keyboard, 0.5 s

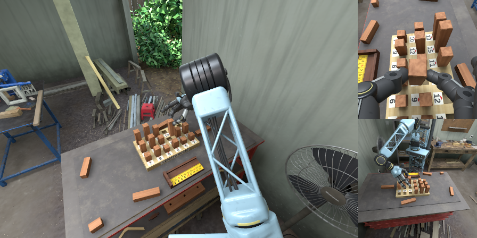R -33 615 705, -60 70 -38, -43 11 89, 25, tips 0 -25 175, 30 99 175, 0 23 177, -30 99 175. Base. Camera 823, 0 65 76, 100 0 0

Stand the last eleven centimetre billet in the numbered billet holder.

> a2 f32 w8 i4 q5 j2 x15
